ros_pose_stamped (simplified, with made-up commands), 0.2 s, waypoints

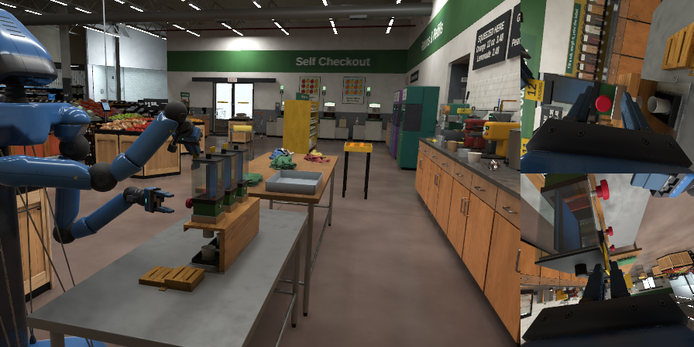R 599 235 448, -2 74 -67, -100 1 5, 15. L 498 222 237, 94 -33 0, 1 1 -100, 51. Base. Camera 1198 -1139 634, -24 96 -18, 97 25 3
right_pose: {position: {x: 0.5989, y: 0.2345, z: 0.4475}, orientation: {x: -0.637, y: 0.656, z: 0.300, w: 0.273}}
right_gripper: {position: 0.0154}
left_pose: {position: {x: 0.4978, y: 0.2222, z: 0.2371}, orientation: {x: -0.406, y: 0.577, z: -0.576, w: 0.412}}
left_gripper: {position: 0.0514}
base: {forward: 0.0000, left: 0.0000, turn_left: 0.000}

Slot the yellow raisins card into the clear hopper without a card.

right_pose: {position: {x: 0.6000, y: 0.2181, z: 0.4626}, orientation: {x: -0.637, y: 0.656, z: 0.300, w: 0.274}}
right_gripper: {position: 0.0554}
left_pose: {position: {x: 0.4919, y: 0.2460, z: 0.2395}, orientation: {x: -0.402, y: 0.582, z: -0.579, w: 0.406}}
left_gripper: {position: 0.0914}
base: {forward: 0.0000, left: -0.0001, turn_left: -0.001}
